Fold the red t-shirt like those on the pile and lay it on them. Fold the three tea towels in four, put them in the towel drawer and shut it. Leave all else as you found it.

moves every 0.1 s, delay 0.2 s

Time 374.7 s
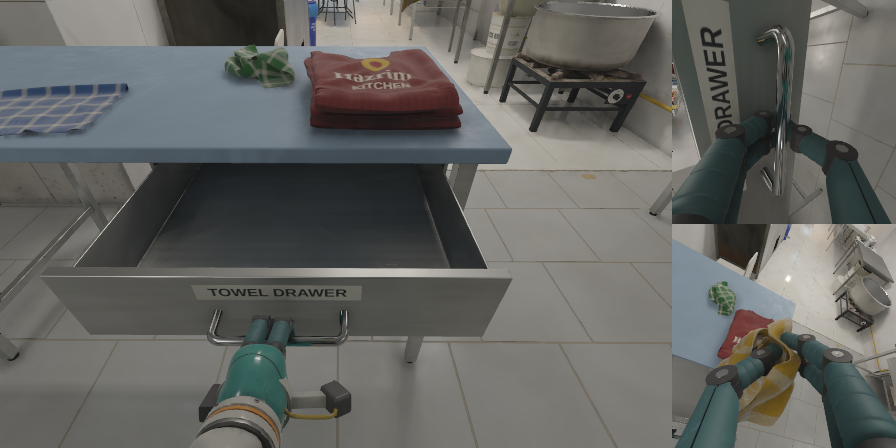C540 R534415352504558582587457526000t500491646i512504648m488506647e584426273 L485588301500553584500584447000t500503643i512499645m488498644e416527246 E500540

hold
hold
hold
hold
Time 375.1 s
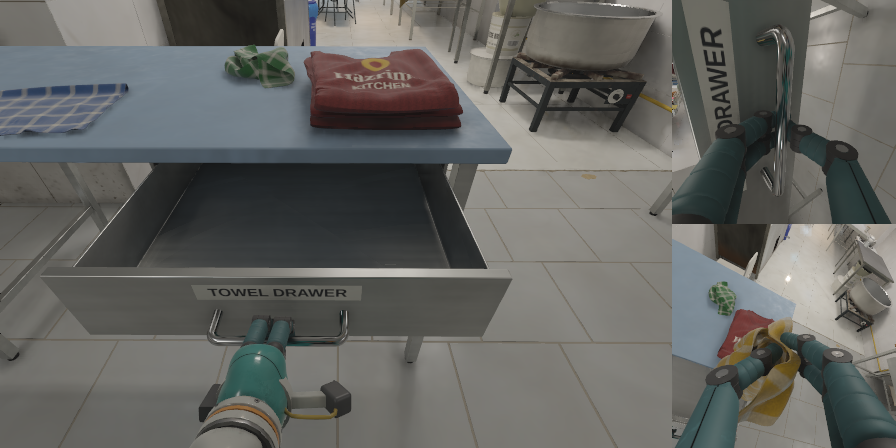C540 R534415352504558582587457526000t500491646i512504648m488506647e584426273 L485588301500553584500584447000t500503643i512499645m488498644e416527246 E500540

hold
hold
hold
hold
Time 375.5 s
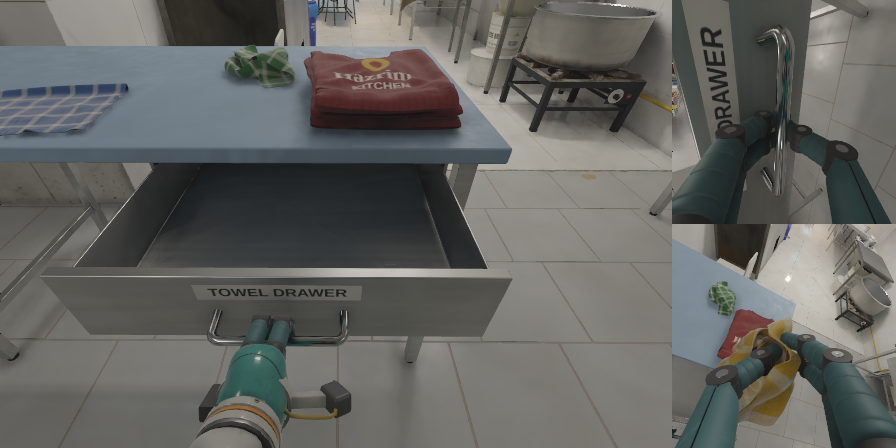C540 R534415352504558582587457526000t500491646i512504648m488506647e584426273 L485588301500553584500584447000t500503643i512499645m488498644e416527246 E500540

hold
hold
hold
hold
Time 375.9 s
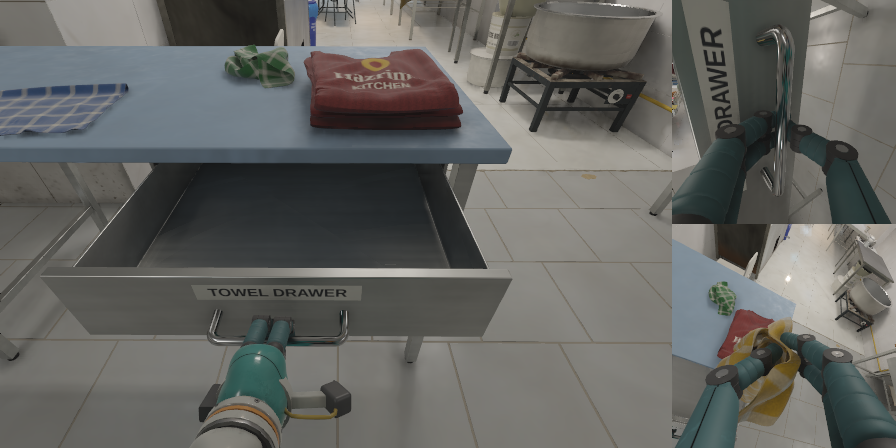C540 R534415352504558582587457526000t500491646i512504648m488506647e584426273 L484588301500553584500584447000t500503643i512499645m488498644e416527246 E500540

hold
hold
hold
hold
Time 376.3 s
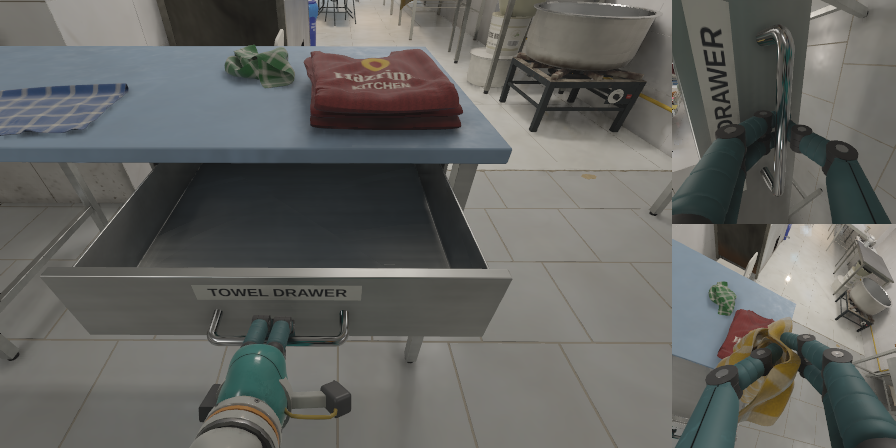C540 R534415352504558582587457526000t500491646i512504648m488506647e584426273 L484588301500553584500584447000t500503643i512499645m488498644e416527246 E500540

L500496495
L500494491501500500500
L500494487
L500494482
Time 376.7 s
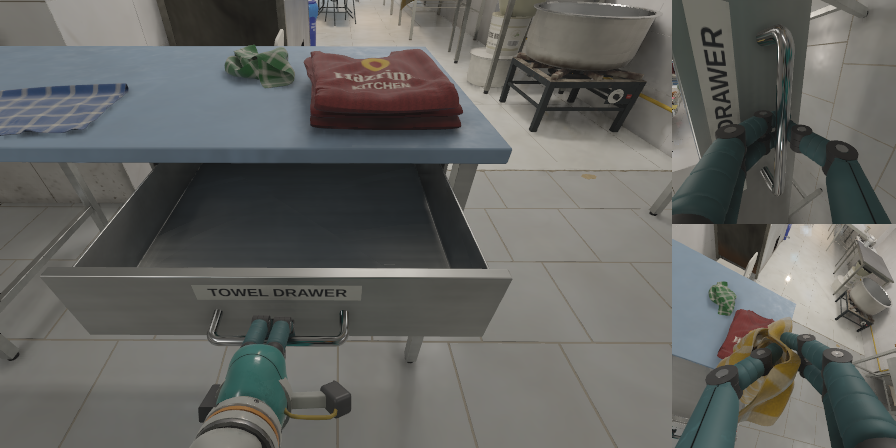C540 R534415352504558582587457526000t500491646i512504648m488506647e584426273 L484588301500554584500584446000t500503643i512498646m488498645e416527246 E500540

L500494480
L499495481
L499495482
L499495481e496501496
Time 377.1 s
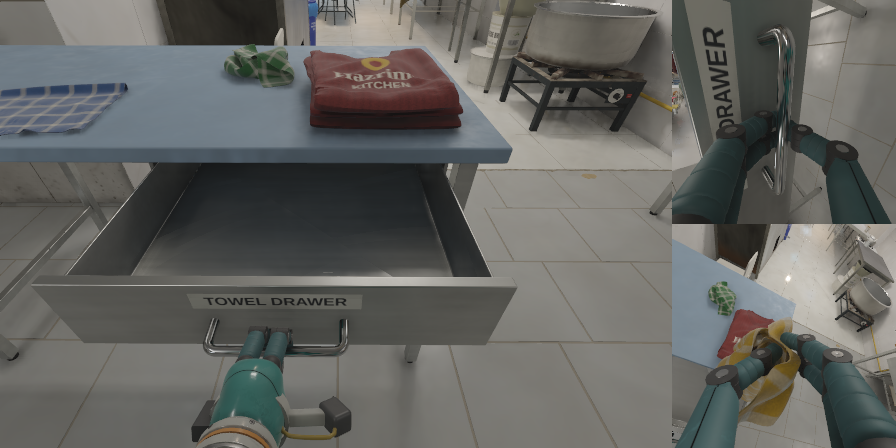C540 R534415352504558582587457526000t500491646i512504648m488506647e584426273 L484587297500553585500585447000t500504644i512499646m488498645e416528243 E500540

L499495481
L499495481
L499495481
L499495481
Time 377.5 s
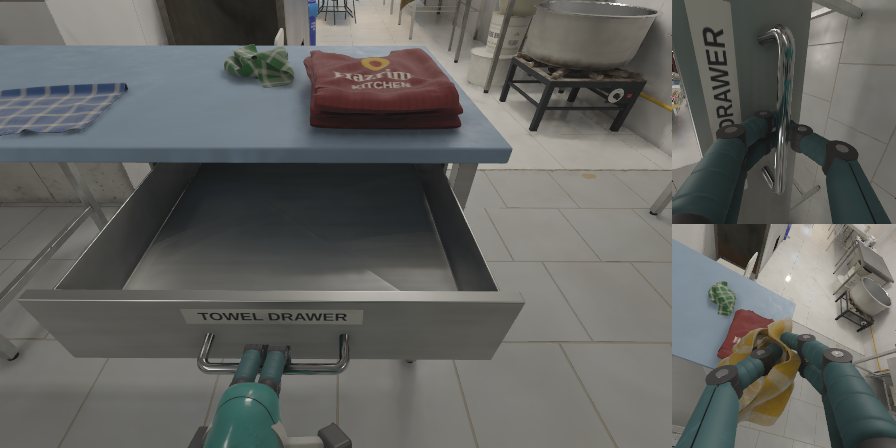C540 R534415352504558582587457526000t500491646i512504648m488506647e584426273 L484587292500553585500585447000t500504644i512498646m488498645e415529242 E500540

L498495481
L498495481500501500500
hold
hold
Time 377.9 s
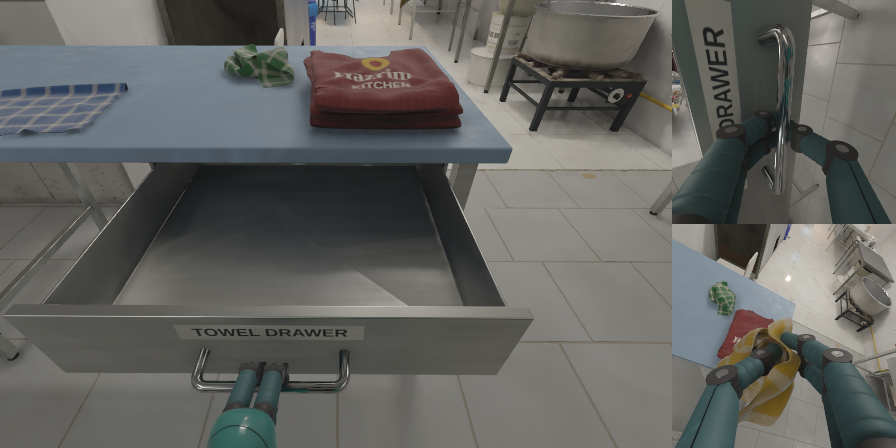C540 R534415352504558582587457526000t500491646i512504648m488506647e584426273 L484587286500553585500585447000t500504644i512498646m488498645e414530238 E500540

L499495493
hold
hold
hold
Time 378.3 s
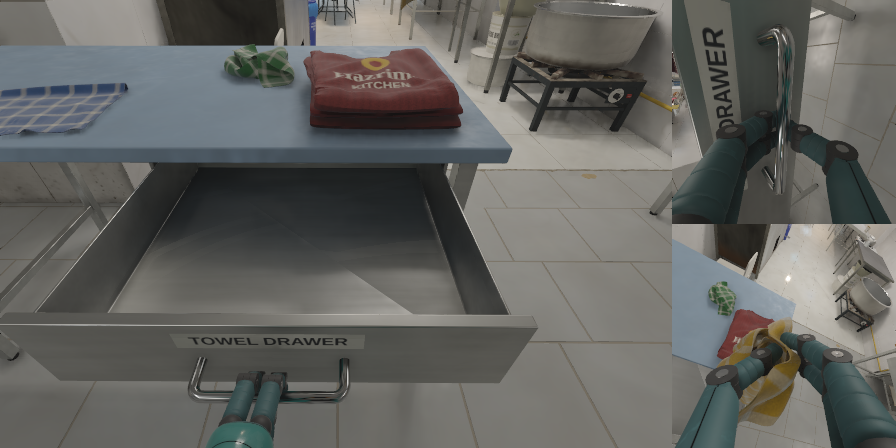C540 R534415352504558582587457526000t500491646i512504648m488506647e584426273 L484587285501553585499585447000t500504644i512498646m488498645e414530238 E500540

hold
hold
hold
L498495499
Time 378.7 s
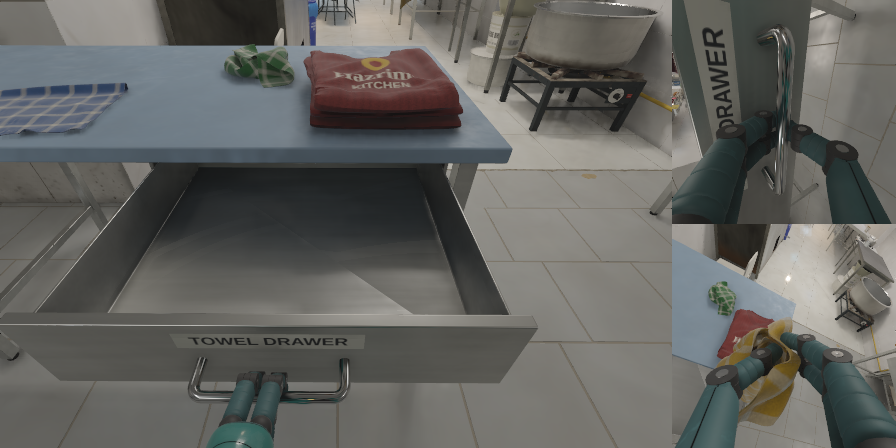C540 R534415352504558582587457526000t500491646i512504648m488506647e584426273 L484587285501553585499585447000t500504644i512498646m488498645e414530238 E500540

L498494504t500484491i500513493m500511494e498496506
L498494505t500495497i500504498m500503498
Lt500501500i500498500m500498500
Lt500501500i500497501m500497501
Lt500501499i500495500m500495500
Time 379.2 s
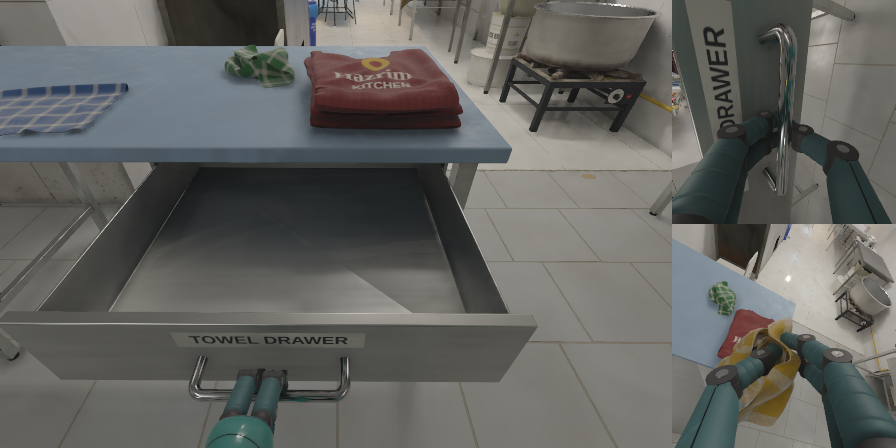C540 R534415352504558582587457526000t500491646i512504648m488506647e584426274 L484587286501554584499584446000t500505644i512499646m488499644e414530240 E500540

Lt500501499i500495500m500495500
Lt500510499i500485500m500487501
Lt500519500i500480501m500482502
Lt500520500m500484502
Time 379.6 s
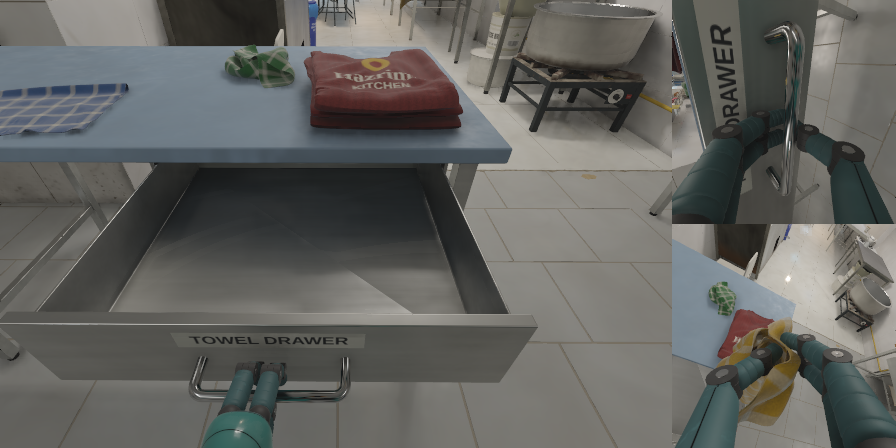C540 R534415352504558582587457526000t500491646i512504648m488506647e584426273 L484586287501553585499585447000t500511645i512495646m488495644e414529240 E500540

Lt500509501
Lt500500501m500495500
Lt500497500
L500499499t500498500i500499500
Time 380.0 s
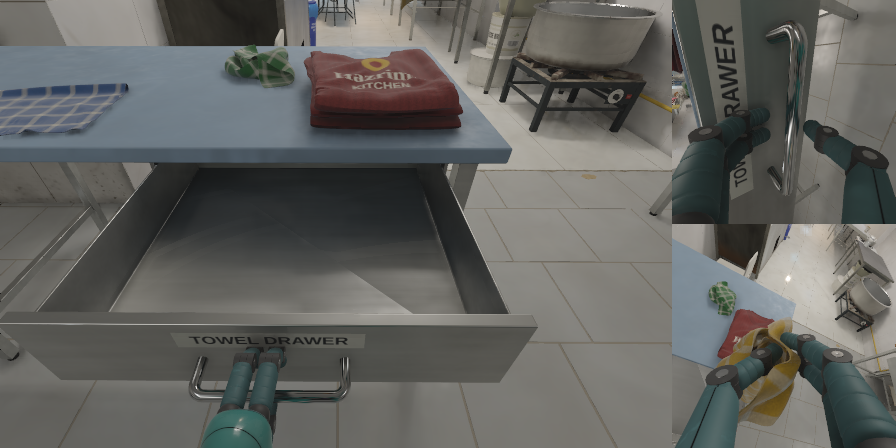C540 R534415352504558582587457526000t500491646i512504648m488506647e584426274 L484586287501553585499585447035t500529645i512477647m488477647e414529240 E500540

L500496494
L500493489i500499500m500499500
L500492487
L499491487t500501500i500499500
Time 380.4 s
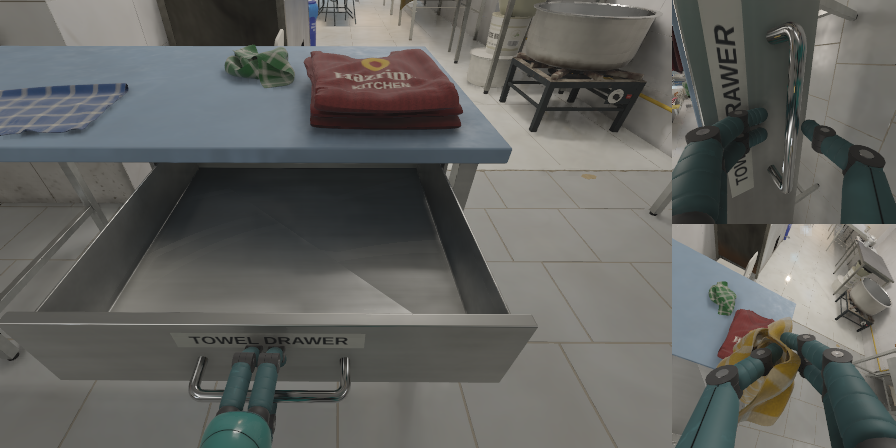C540 R534415352504558582587457526000t500491646i512504648m488506647e584426274 L484585286501553585499585447034t500527645i512475647m488475646e413529240 E500540

L499491487
L499490488i500499500m500499500
L495484494496500500500e492493505
L490478501492500500500e485485511
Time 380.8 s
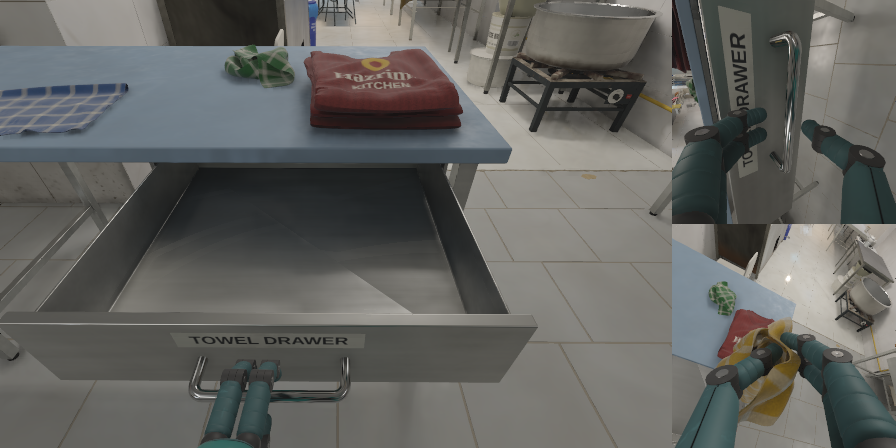C540 R534415352504558582587457526000t500491646i512504648m488506647e584426274 L484581280501553585499585447035t500527645i512474647m488475646e412530237 E500540

L487475505491500500500e483483512
L487474505490500500500t500501500i500499500m500499500e483483511
L487474505490500500500e484482511
L487473505491500500500e485481511
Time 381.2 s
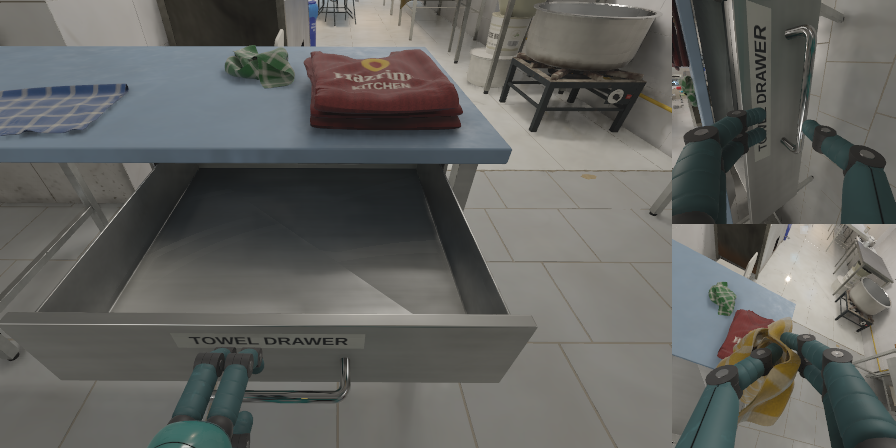C540 R534415352504558582587457526000t500491646i512504648m488506647e584426273 L480573279501561579499579439036t500527646i512474647m488474646e406525241 E500540

L487474504491500500500e487481510
L487475504490499501500i500499500m500499500e487480510
L487475505490500501500e488479511
L488475505490500500500t500501500e487478511
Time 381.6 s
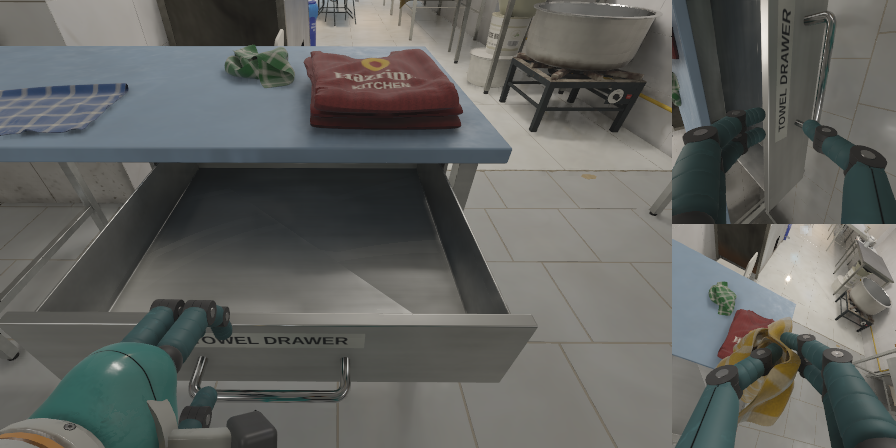C540 R534415352504558582587457526000t500491646i512504648m488506647e584426274 L474562280501572569499569428038t500528646i512473647m488473646e399517245 E500540

L487475504490500500500e488478510
L487474506492500500500e488476508
L486476509496500499500
L488477513501501497500e485495487
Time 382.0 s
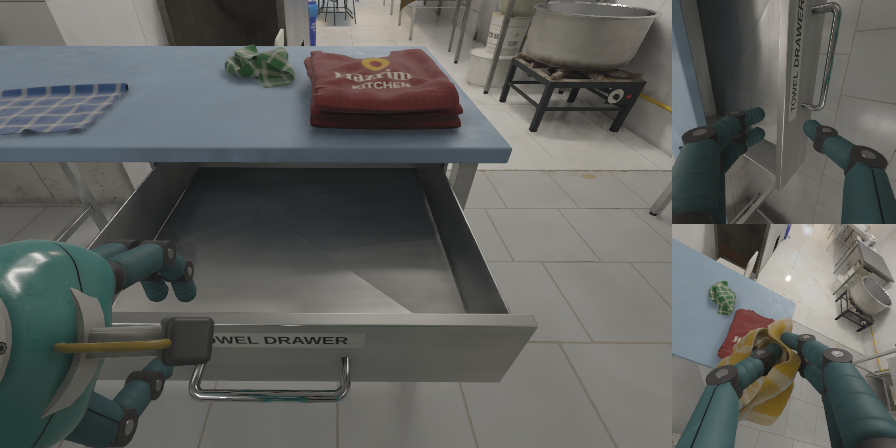C540 R534415352504558582587457526000t500491646i512504648m488506647e584426274 L469550282501582558499558418039t500529646i512472647m488472646e393507250 E500540

L492481512503501497500e498535464
L493486509503501498500e516562451
R500499499 L492489507502500499500e530565449
L491490507502499499500e540557455
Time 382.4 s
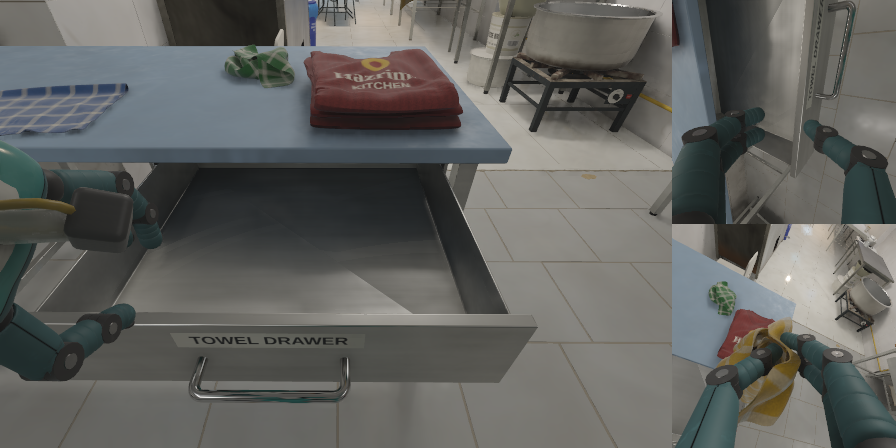C540 R534415352504558582587457526000t500491646i512504648m488506647e584426273 L464541286505583556500556417040t500529646i512472647m488472646e389508244 E500540

L492487509503499498500e555552459
L491486510503500498500e574548463
L490484511503500499500e588538472
L489483511504500499500e595522484
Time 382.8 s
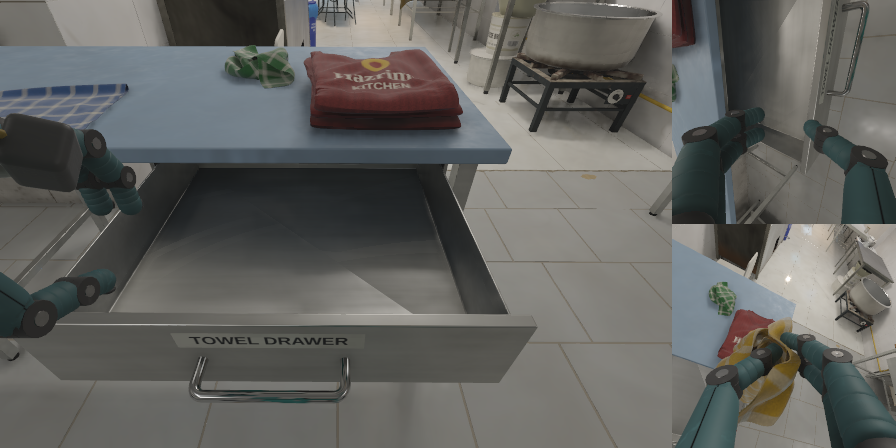C540 R534415352504558582587457526000t500491646i512504648m488506647e584426273 L460535290507581558501558419040t500529646i512472647m488472646e406534224 E500540

L489482512504500498500e589507498
L488481512503500498500e555497513
L488478514504500498500e499494524
L486476515504501497500e454493528
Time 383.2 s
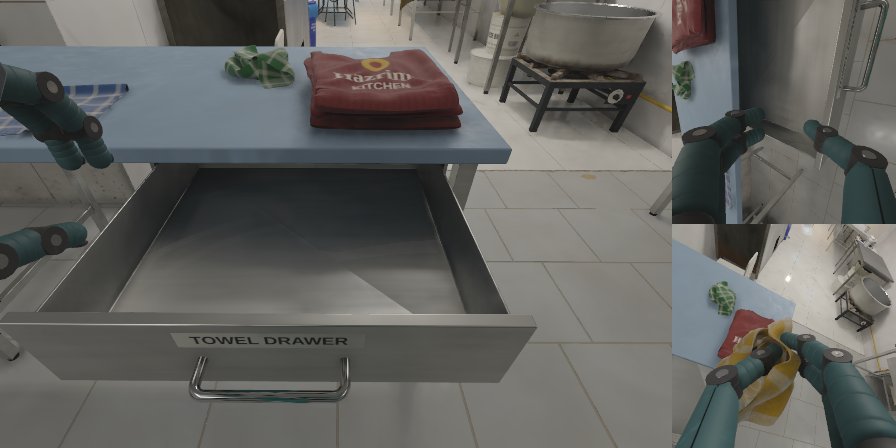C540 R534415352504558582587457526000t500491646i512504648m488506647e584426274 L455527295512578562503562421040t500529646i512472647m488472646e449543218 E500540

L485476515504501497500e449490527
L485475515504501497500e464488524
L486476515504501496500e476488522
L488478514504501496500e479488518
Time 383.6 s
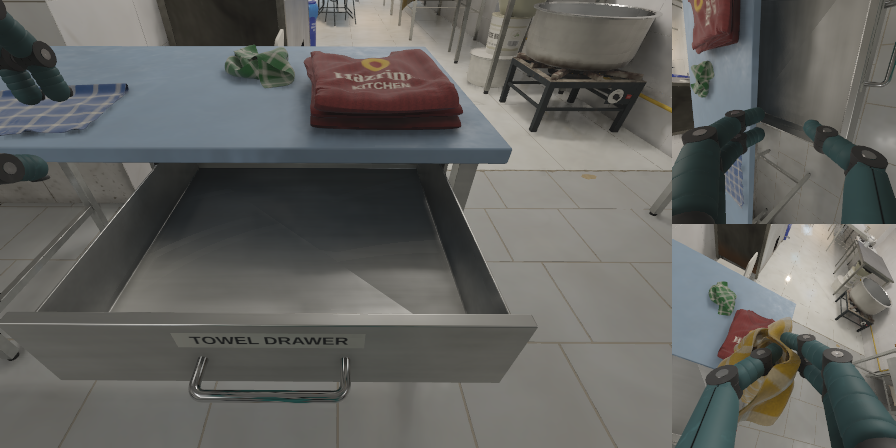C540 R534415352504558582587457526000t500491646i512504648m488506647e584426273 L449517301515574566505566425040t500529646i512472647m488472646e431539230 E500540

L493488508e487493510
L497495503e496497503
hold
hold
